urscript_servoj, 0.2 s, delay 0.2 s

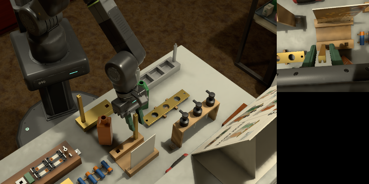R joints -27 40 99 -7 24 16, 554 162 118, 30 9 -95, 29 -96 0, 30. Torso joints 483. Camera 1202 -127 1128, -58 27 -77, 41 91 0
servoj([-0.4632, 0.6902, 1.7213, -0.1276, 0.4206, 0.2761])
rq_move(186)
set_torso([0.483])

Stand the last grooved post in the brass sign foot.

servoj([-0.4629, 0.6789, 1.7177, -0.1233, 0.4349, 0.2711])
rq_move(255)
